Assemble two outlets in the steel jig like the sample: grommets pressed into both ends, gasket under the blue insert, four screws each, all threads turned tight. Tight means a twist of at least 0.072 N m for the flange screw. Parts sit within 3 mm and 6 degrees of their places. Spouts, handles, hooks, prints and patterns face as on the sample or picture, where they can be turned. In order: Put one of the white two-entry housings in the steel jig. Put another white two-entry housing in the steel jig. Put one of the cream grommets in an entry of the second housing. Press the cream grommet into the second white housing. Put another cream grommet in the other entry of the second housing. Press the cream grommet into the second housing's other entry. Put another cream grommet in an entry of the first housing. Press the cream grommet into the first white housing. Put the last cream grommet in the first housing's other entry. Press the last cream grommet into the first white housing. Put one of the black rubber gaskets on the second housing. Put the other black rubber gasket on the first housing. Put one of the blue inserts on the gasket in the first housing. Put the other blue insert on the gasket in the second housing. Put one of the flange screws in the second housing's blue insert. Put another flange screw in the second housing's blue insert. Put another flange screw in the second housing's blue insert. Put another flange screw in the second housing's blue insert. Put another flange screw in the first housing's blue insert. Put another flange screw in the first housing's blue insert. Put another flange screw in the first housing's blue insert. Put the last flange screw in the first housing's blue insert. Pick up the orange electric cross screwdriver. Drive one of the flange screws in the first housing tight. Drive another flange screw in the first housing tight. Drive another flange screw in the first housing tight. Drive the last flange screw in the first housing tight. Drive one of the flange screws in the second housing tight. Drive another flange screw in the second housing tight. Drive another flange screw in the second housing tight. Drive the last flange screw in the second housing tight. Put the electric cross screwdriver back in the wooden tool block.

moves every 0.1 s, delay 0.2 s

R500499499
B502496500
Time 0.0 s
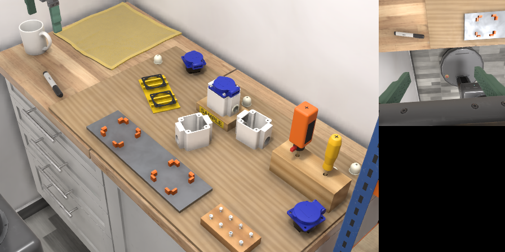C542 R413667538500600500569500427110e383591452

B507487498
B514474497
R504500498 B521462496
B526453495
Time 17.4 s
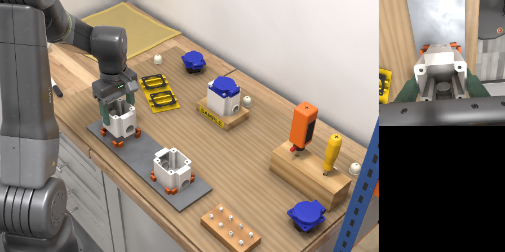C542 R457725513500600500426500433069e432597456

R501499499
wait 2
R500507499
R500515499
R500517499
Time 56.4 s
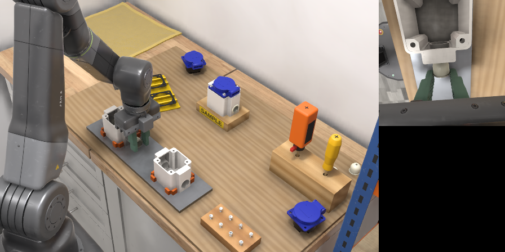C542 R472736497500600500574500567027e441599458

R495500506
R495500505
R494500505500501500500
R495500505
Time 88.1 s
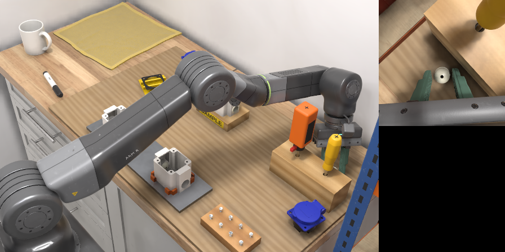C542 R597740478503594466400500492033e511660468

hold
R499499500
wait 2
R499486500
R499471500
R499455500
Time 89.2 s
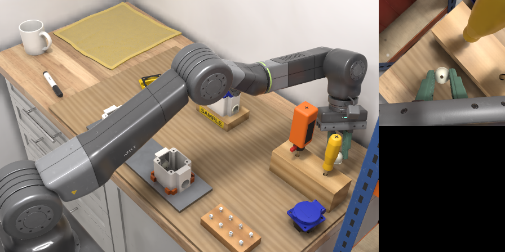C542 R597727478503594466400500492024e509654467

R491444494503490502500
R487445492505485502500
R483447489506481504500
R479451486508476505500
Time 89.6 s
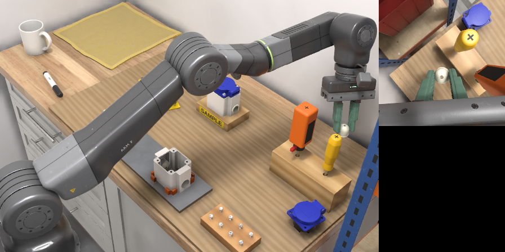C542 R596703477503595468401499486024e506645464

R477455485509473505500
R475459485509472506500
R474464487507472507500
R474472490505471509500
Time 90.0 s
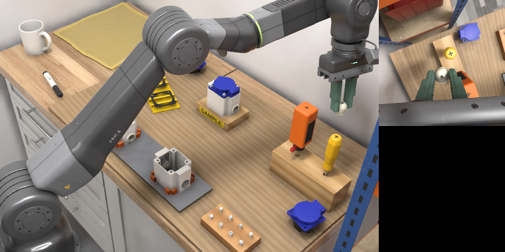C542 R587679472506598482412497452024e495625455

R473479492503471510500
R473487495501471510500
R473493498499472511500
R473501501497472512500
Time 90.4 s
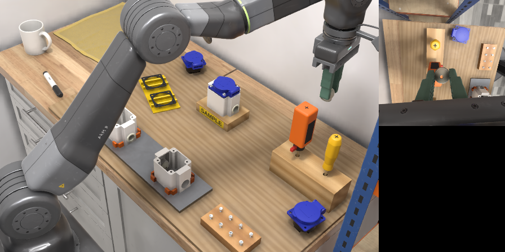C542 R577667467500600491441493420024e488615448

R474507502495472512500
R474510503493472512500
R474512504492473512500
R475514505492473512500
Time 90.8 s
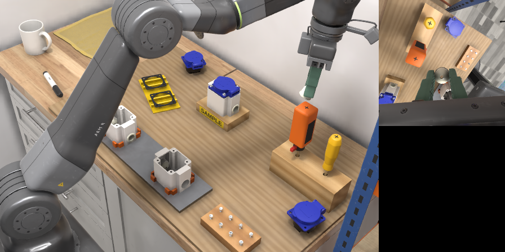C542 R566667467488598485481483403024e484613449

R476514504492473511500
R476513504492473511500
R476513504492473512500
R477513505492473512500
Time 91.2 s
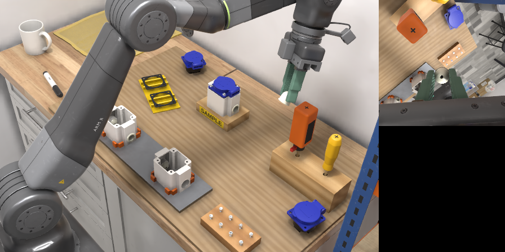C542 R556672469481593467524472407024e481613454

R478513505492473512500
R478513504492473512500
R478513504492473512500
R478512504493473511500
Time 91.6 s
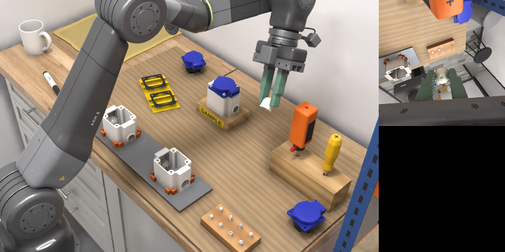C542 R546678471482584449563470428024e476612459

R479512505493473511500
R479513505492473512500
R480515506492473512500
R480520506493473512500
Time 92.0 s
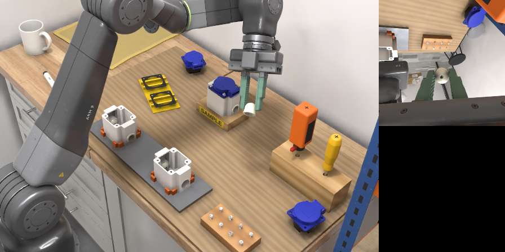C542 R537684473492575435590477463024e470610463

R480526505493474511500
R483538505494478509500
R488549504495483507500
R493555502497490505500
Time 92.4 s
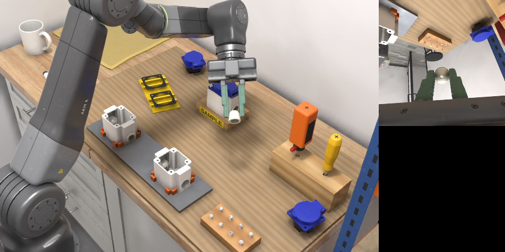C542 R530691475506568427600490499024e463609467

R496556500499496502500
R499555499
R500554499
R499545499501500500500
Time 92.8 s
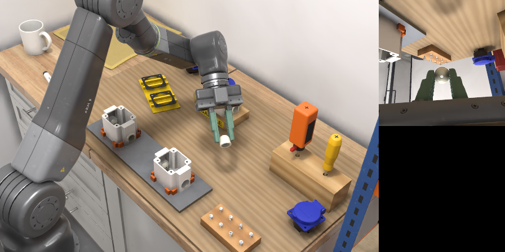C542 R526715477516564424598500521024e466616476

R499533499
R499517499
hold
hold
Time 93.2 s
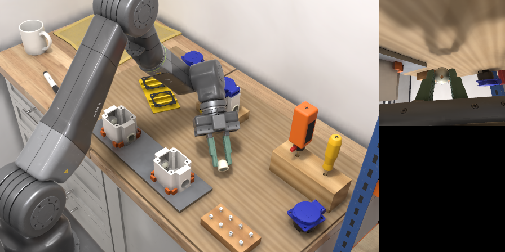C542 R526733477516564425598500521024e472626484

hold
hold
hold
R500505500
R500511501
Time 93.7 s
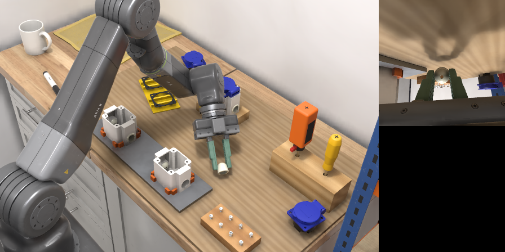C542 R526736477516564425598500521024e472627484

R499511503
R499508505
R499505503
R499503501500499500509
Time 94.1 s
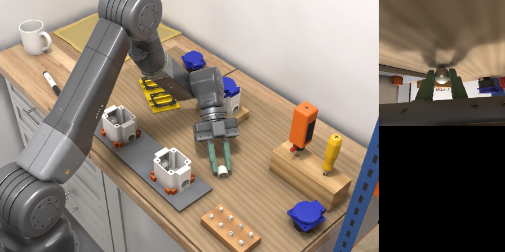C542 R526740478516564425598500521025e473629486

hold
hold
hold
hold
